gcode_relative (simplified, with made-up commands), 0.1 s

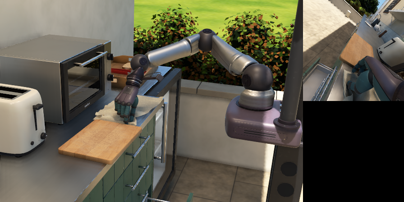R 523 150 927, 0 5 -100, 10 99 5, 17, tips 15 25 124, 15 69 125, 6 44 74, -10 40 66, -21 39 60. Camera 30 1467 1535, 27 -90 -35, -95 -30 3

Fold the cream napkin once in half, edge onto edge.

G91 G1 X0.6 Y-1.0 Z0.0 A0.0 B0.0 C0.0 S10.7
